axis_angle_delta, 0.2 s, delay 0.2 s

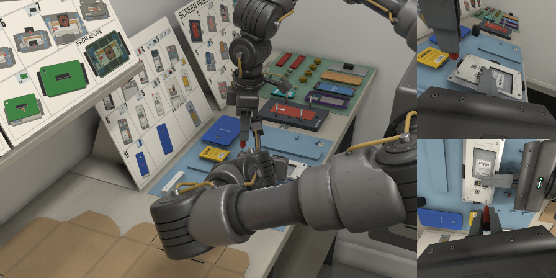R 497 -198 100, 0 0 -100, -41 91 0, 14. L 439 -208 34, 19 -88 -42, -98 -21 0, 0. Base. Camera 17 1048 823, 36 -79 -49, -90 -43 4

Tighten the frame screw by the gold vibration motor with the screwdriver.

right position: 0.1 -0.1 0.2; rotation: 0.02 0.05 -1.00 7.0; gripper: 0.0
left position: 0.1 0.0 -0.6; rotation: 0.96 0.27 0.00 1.0; gripper: 0.0
